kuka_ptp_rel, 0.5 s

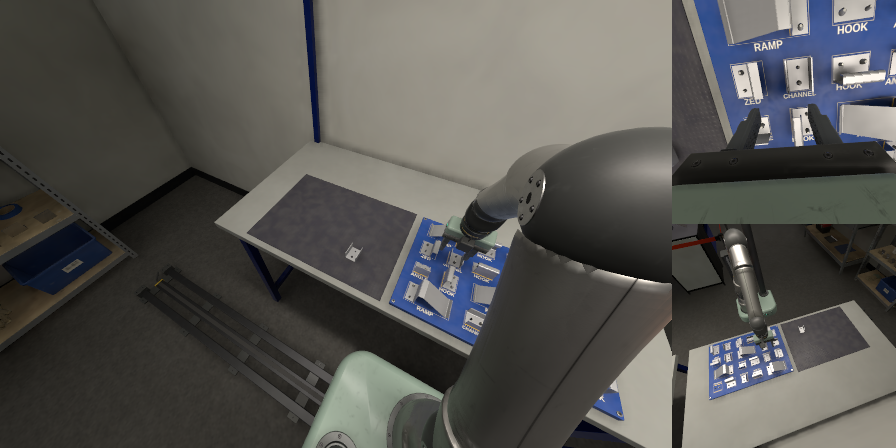R joints -35 19 -32 120 16 37 -5, 485 49 100, 13 0 -99, -4 -100 0, 58. Torso joints 507. Base. Camera 0 187 660, 56 30 -77, 47 -88 0

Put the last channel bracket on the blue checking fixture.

PTP_REL {A1 -16.13, A2 1.17, A3 2.45, A4 -1.69, A5 -2.63, A6 3.88, A7 21.26}
